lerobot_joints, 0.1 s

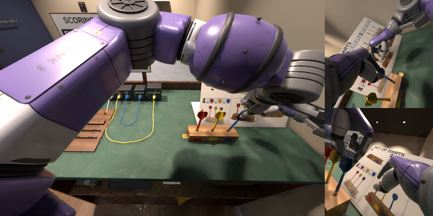R joints 72 40 -28 74 116 -57 -52, 623 -161 120, 19 65 -73, 51 57 64, 10, tips 15 29 124, 15 65 125, 7 44 74, -10 40 66. L joints 136 2 -103 93 64 -73 75, 530 -128 152, 13 14 -98, -93 35 -8, 0, tips 16 -37 124, 17 -53 126, 7 -45 63, -10 -43 56. Torso joints 417. Base. Head 23 42. Camera 168 33 425, 68 29 -67, 39 -92 0
{"right_j1.pos": 72.2, "right_j2.pos": 39.9, "right_j3.pos": -28.4, "right_j4.pos": 73.5, "right_j5.pos": 115.8, "right_j6.pos": -57.3, "right_j7.pos": -52.1, "right_grip.pos": 10, "right_thumb_x.pos": 14.9, "right_thumb_y.pos": 29.5, "right_thumb_z.pos": 124.3, "right_index_x.pos": 15.0, "right_index_y.pos": 64.6, "right_index_z.pos": 125.3, "right_middle_x.pos": 6.7, "right_middle_y.pos": 43.5, "right_middle_z.pos": 74.4, "right_ring_x.pos": -9.8, "right_ring_y.pos": 40.2, "right_ring_z.pos": 66.0, "left_j1.pos": 135.6, "left_j2.pos": 2.1, "left_j3.pos": -103.1, "left_j4.pos": 92.6, "left_j5.pos": 64.4, "left_j6.pos": -72.7, "left_j7.pos": 74.5, "left_grip.pos": 0, "left_thumb_x.pos": 15.8, "left_thumb_y.pos": -37.2, "left_thumb_z.pos": 123.7, "left_index_x.pos": 17.2, "left_index_y.pos": -53.2, "left_index_z.pos": 125.5, "left_middle_x.pos": 6.5, "left_middle_y.pos": -45.0, "left_middle_z.pos": 63.0, "left_ring_x.pos": -9.8, "left_ring_y.pos": -43.4, "left_ring_z.pos": 55.9, "t1.pos": 417.1, "forward.pos": 0.0, "left.pos": 0.0, "turn_left.pos": 0.0, "pan.pos": 23.0, "tilt.pos": 42.0}

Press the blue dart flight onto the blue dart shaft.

{"right_j1.pos": 72.4, "right_j2.pos": 39.9, "right_j3.pos": -28.4, "right_j4.pos": 73.4, "right_j5.pos": 115.8, "right_j6.pos": -57.3, "right_j7.pos": -52.1, "right_grip.pos": 10, "right_thumb_x.pos": 14.8, "right_thumb_y.pos": 28.7, "right_thumb_z.pos": 124.2, "right_index_x.pos": 15.3, "right_index_y.pos": 65.2, "right_index_z.pos": 125.1, "right_middle_x.pos": 6.7, "right_middle_y.pos": 43.6, "right_middle_z.pos": 74.6, "right_ring_x.pos": -9.8, "right_ring_y.pos": 40.2, "right_ring_z.pos": 66.4, "left_j1.pos": 135.0, "left_j2.pos": 2.1, "left_j3.pos": -103.6, "left_j4.pos": 92.8, "left_j5.pos": 64.0, "left_j6.pos": -72.5, "left_j7.pos": 74.8, "left_grip.pos": 0, "left_thumb_x.pos": 19.2, "left_thumb_y.pos": -52.8, "left_thumb_z.pos": 117.8, "left_index_x.pos": 19.4, "left_index_y.pos": -36.1, "left_index_z.pos": 118.2, "left_middle_x.pos": 6.5, "left_middle_y.pos": -45.1, "left_middle_z.pos": 63.0, "left_ring_x.pos": -9.8, "left_ring_y.pos": -43.5, "left_ring_z.pos": 55.9, "t1.pos": 416.9, "forward.pos": 0.0, "left.pos": 0.1, "turn_left.pos": 0.0, "pan.pos": 22.9, "tilt.pos": 42.0}
